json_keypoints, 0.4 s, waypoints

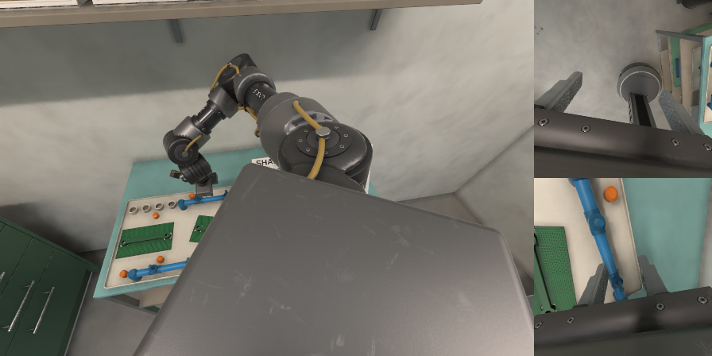R 449 -450 110, 19 -33 -93, 46 -80 38, 44. L 530 333 390, 0 0 -100, 0 -100 0, 110. Base. Head -70 51. Camera 77 -70 759, 22 -59 -78, -94 -34 0
{"right": {"points": [426.5, -411.0, 220.7, 434.7, -424.5, 97.5, 464.0, -475.7, 121.6]}, "left": {"points": [530.0, 332.7, 510.3, 529.9, 267.6, 390.4, 529.8, 397.6, 390.2]}, "base": [0.0, 0.0, 0.000], "head": [-1.221, 0.888]}

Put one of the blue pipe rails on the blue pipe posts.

{"right": {"points": [425.4, -411.0, 212.7, 433.4, -424.1, 89.5, 463.0, -475.2, 113.3]}, "left": {"points": [529.0, 331.7, 510.3, 529.0, 266.6, 390.3, 528.9, 396.6, 390.2]}, "base": [0.0, 0.0, -0.001], "head": [-1.220, 0.888]}
